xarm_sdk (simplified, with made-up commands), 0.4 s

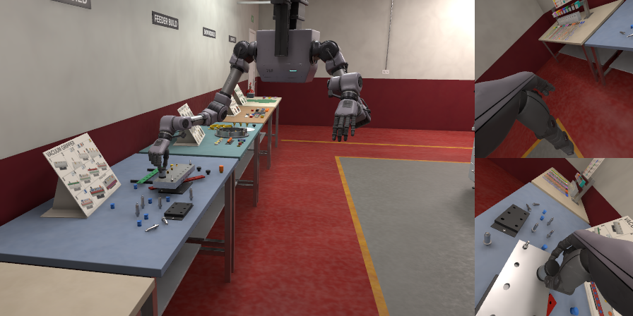R 569 -404 122, -1 0 -100, 100 3 -1, 14, tips 14 26 124, 22 66 125, 5 43 71, -11 40 63, -27 37 58. L 498 375 335, 0 0 -100, -100 0 0, 96, tips 15 12 123, 26 -105 124, 5 -106 125, -16 -106 122, -40 -102 103. Base. Camera 2029 629 615, -89 -40 -24, -41 91 1
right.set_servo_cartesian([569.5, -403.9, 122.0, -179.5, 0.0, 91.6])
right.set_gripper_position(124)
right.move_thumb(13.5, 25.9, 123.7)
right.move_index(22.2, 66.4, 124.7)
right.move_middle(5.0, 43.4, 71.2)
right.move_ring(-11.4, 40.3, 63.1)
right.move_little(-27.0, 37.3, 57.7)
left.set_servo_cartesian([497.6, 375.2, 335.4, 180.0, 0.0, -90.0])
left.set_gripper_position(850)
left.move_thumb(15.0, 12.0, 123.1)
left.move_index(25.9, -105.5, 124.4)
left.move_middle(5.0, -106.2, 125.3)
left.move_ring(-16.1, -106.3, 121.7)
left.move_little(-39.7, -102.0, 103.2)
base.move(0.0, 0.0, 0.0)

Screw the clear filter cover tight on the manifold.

right.set_servo_cartesian([568.0, -403.6, 122.6, -179.8, 0.0, 39.2])
right.set_gripper_position(0)
right.move_thumb(17.9, 45.3, 118.5)
right.move_index(20.2, 46.6, 118.8)
right.move_middle(5.0, 43.4, 66.6)
right.move_ring(-11.4, 40.8, 58.6)
right.move_little(-27.0, 37.3, 54.9)
left.set_servo_cartesian([497.7, 375.2, 335.5, 180.0, 0.0, -90.0])
left.move_index(25.9, -105.4, 124.4)
base.move(0.1, 0.0, 0.0)
